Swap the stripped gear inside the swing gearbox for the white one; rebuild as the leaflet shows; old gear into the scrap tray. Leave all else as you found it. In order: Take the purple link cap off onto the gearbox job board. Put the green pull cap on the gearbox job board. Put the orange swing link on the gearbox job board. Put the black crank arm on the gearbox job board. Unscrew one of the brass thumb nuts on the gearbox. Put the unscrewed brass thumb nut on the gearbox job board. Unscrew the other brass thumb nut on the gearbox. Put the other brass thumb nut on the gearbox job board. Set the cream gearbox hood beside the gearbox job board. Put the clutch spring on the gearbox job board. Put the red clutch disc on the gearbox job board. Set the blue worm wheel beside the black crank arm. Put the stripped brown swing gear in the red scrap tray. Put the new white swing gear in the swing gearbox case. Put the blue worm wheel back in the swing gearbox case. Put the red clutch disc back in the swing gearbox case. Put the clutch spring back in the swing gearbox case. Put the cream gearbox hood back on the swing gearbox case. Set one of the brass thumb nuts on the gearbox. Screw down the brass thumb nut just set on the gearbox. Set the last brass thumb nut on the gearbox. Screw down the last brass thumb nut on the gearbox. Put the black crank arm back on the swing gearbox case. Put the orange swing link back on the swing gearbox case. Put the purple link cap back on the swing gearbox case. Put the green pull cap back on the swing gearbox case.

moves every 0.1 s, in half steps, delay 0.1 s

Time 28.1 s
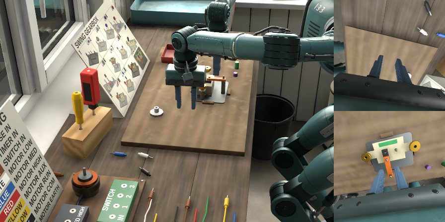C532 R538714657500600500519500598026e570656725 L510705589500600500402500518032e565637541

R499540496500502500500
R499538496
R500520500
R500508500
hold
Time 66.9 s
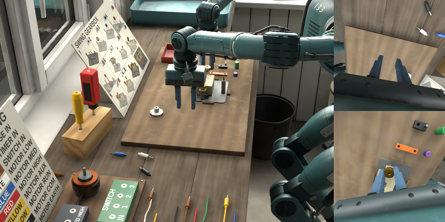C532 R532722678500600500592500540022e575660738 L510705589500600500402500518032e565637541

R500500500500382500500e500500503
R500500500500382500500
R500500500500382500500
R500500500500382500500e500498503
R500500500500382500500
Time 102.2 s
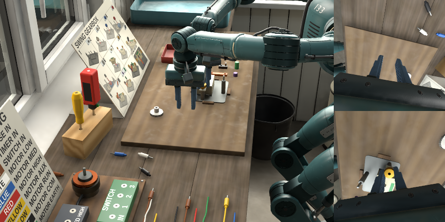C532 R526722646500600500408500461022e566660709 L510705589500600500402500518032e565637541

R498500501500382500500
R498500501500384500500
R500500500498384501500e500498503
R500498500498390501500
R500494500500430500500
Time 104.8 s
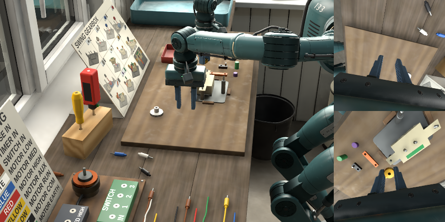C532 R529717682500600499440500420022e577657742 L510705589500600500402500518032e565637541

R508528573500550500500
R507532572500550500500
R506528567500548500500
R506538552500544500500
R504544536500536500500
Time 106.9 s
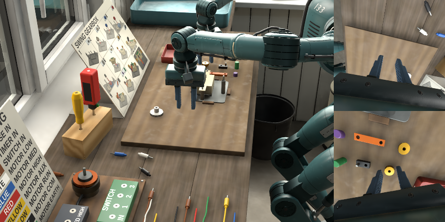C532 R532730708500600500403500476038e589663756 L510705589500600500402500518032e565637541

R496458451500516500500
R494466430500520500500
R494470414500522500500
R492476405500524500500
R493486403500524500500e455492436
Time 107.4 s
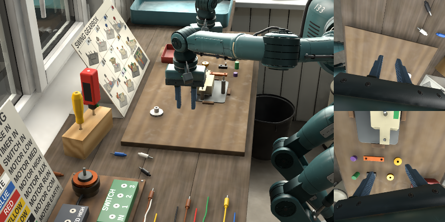C532 R531720694500600500400500492078e582658749 L510705589500600500402500518032e565637541

R491494401500524500500e457492429 Le500498500
R491502401500524500500e462500428
R493506413500522500500e469504430
R496502429498518501500e476500442 Le503502497
R498502453500512500500
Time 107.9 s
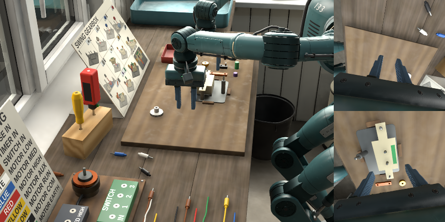C532 R529718668500600500401500514078e571657730 L510705589500600500402500518032e565637541

R498498478
hold
hold
hold
R500518500
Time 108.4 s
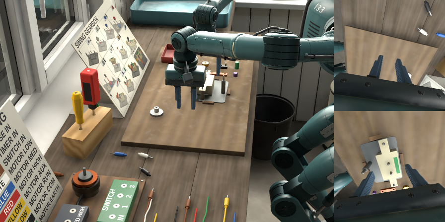C532 R529718662500600500402500519078e569657725 L510705589500600500402500518032e565637541

R498538501
R498544501
R499534498
R502524499
R500514500
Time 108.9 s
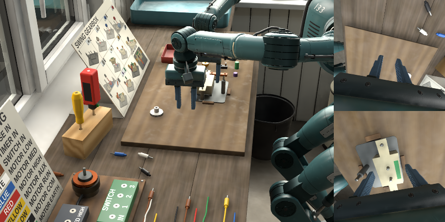C532 R529725662500600500402500519078e569662725 L510705589500600500402500518032e565637541

R500508500497500500500
hold
R500500500
R500498500500500500460
R500498500501500502460
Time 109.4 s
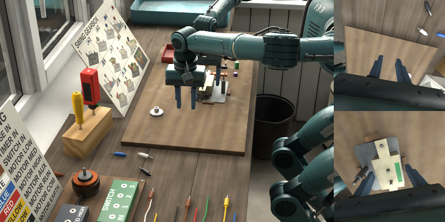C532 R529728662500600499402500519078e569663725 L510705589500600500402500518032e565637541

R500500500500500500460
R500500500500500500460
R500500500500500500460
R500500500500500500490
R500498500500500500490
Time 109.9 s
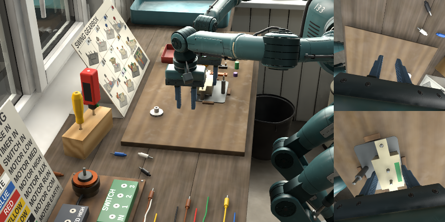C532 R529728662500600500402500519057e569663725 L510705589500600500402500518032e565637541

R500480500500500500490
R500460500
R500444500e501466502 Le500500500
R500438500
R500438500
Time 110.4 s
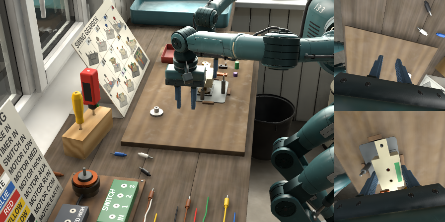C532 R529719662500600499402500519057e569659725 L510705589500600500402500518032e565637541

R501446502
R500466500
R500488500
hold
hold
R477500516
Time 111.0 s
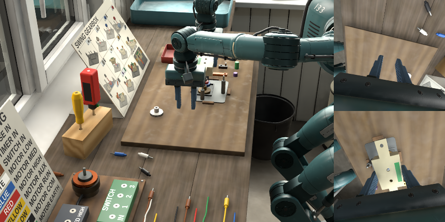C532 R529710662500600499402500519057e570654725 L510705589500600500402500518032e565637541

R451500535
R432508550
R423518555e497506490
R428534551
R439544542
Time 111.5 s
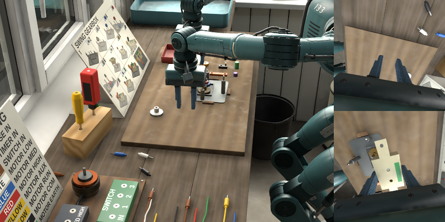C532 R516712672501600499402501519057e569655725 L510705589500600500402500518032e565638541

R457558530
R472566520
R486562509
R494548502
R500530500
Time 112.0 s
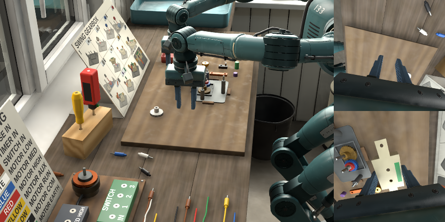C532 R506725679501600500402501519057e568663721 L510705589500600500402500518032e565638541

R500518500
R500508500
hold
hold
R500504500500498500512
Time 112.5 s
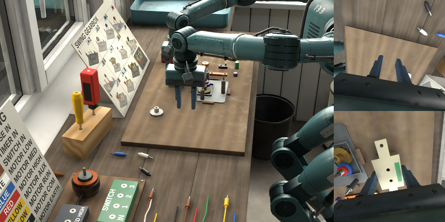C532 R506731679500600500402500519057e568666720 L510705589500600500402500518032e565638541

hold
hold
hold
R502496499
R503478500
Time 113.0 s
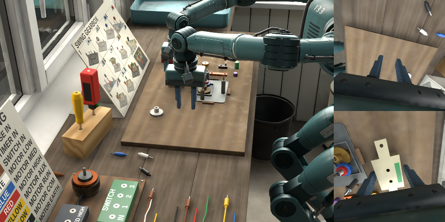C532 R506731679500600500402500518069e568666720 L510705589500600500402500518032e565638541

R503460500500500500460
R507450496500500500460e502468509
R518450490500500500460
R538460480500500500468
R556476470
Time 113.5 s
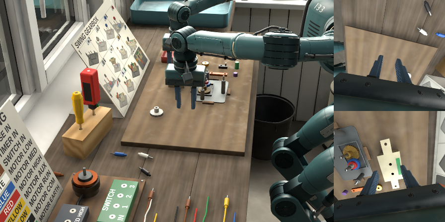C532 R508722678500600500402500518050e568660722 L510705589500600500402500518032e565637541

R573486463
R582494458e508488522
R575500462
R557504472
R532504482500500497500
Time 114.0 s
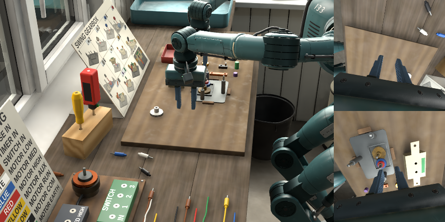C532 R525718669499600500402499518027e571657729 L510705589500600500402500518032e565637541

hold
R502500499
hold
R500502500
R500518500
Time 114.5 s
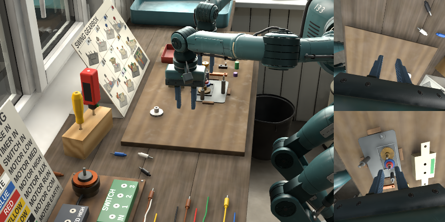C532 R530718666500600500402500518027e571658729 L510705589500600500402500518032e565637541

R500534500
R500538500
R500532500
R500524500
R500514500
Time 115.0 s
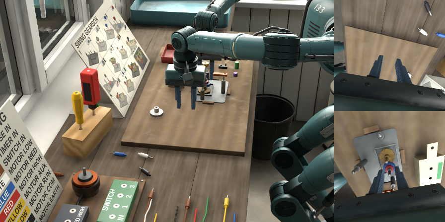C532 R530726666500600500402500518027e571662729 L510705589500600500402500518032e565637541

R500506500
hold
hold
R500500500500500500472
hold
hold
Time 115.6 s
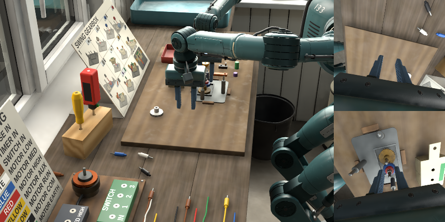C532 R530727666500600500402500518023e571663729 L510705589500600500402500518032e565637541

hold
hold
hold
R500492500
R500476500
R500462500
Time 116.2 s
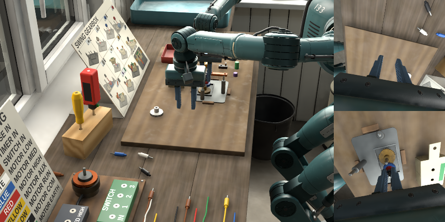C532 R530727666500600500402500518011e571662729 L510705589500600500402500518032e565637541

R500454500
R500464500e501474502
R500482500
hold
hold
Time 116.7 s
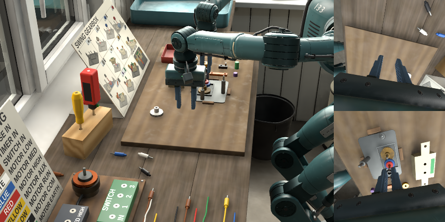C532 R530718666500600500402500518011e571657729 L510705589500600500402500518032e565637541

hold
R527502511
R557504523
R581518532
R590532535
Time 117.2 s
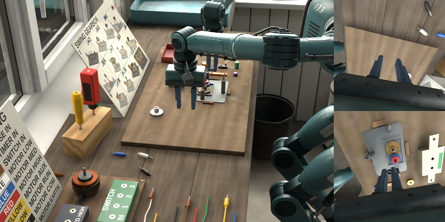C532 R537719669499600500402500518011e573657734 L510705589500600500402500518032e565637541

R592540533
R585540531
R566544524e523516531
R542546517
R520536509
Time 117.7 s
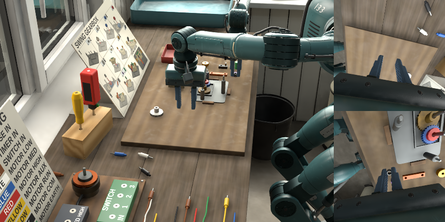C532 R558730677500600500402500518011e581662747 L510705589500600500402500518032e565637541

R507524502
R502516499
R500514500
hold
hold
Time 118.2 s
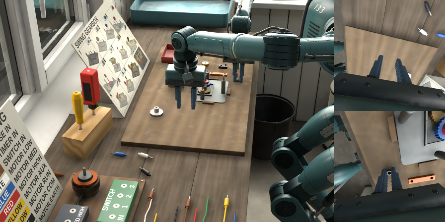C532 R560735678500600500402500518011e582665748 L510705589500600500402500518032e565637541

hold
R500502500500502500512
hold
R500502500500500500500
hold
R498494501
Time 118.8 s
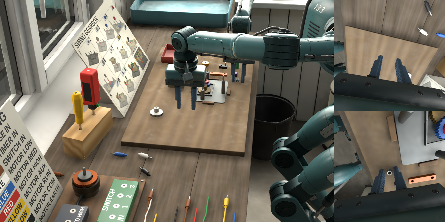C532 R560735678500600500402500519022e582665748 L510705589500600500402500518032e565637541

R498482501
R493464498500500500515
R484448493
R462444485
R436452475
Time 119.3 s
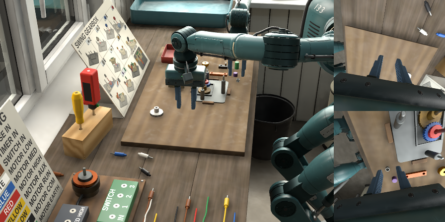C532 R557727677500600500402500519037e581662748 L510705589500600500402500518032e565637541

R414462467
R403466463e462480435
R407476465e466484437 Le500498500
R419490471
R444500479
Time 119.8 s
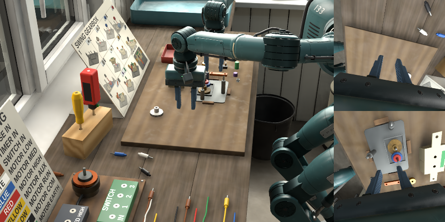C532 R535718668501600500402501519038e573657734 L510705589500600500402500518032e565638541

R474504490
hold
hold
hold
R500522500
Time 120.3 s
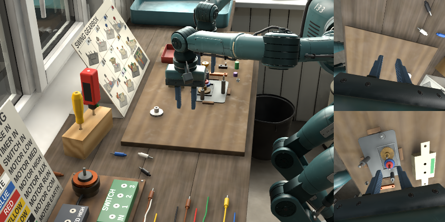C532 R530718666500600500402500519038e571657729 L510705589500600500402500518032e565637541

R500542500
R500548500
R500540500
R500528500
R500516500
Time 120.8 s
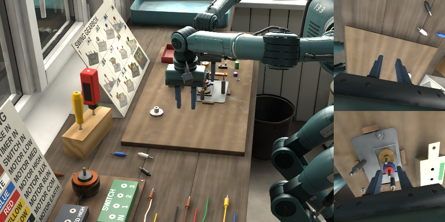C532 R530728667500600500402500519038e571662729 L510705589500600500402500518032e565637541

R500508500
hold
hold
R500498500500500500462
hold
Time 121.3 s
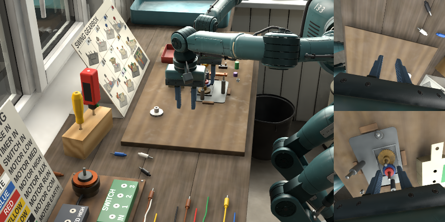C532 R530729667500600500402500519036e571664728 L510705589500600500402500518032e565637541

hold
hold
R500498500
R500480500
R500460500
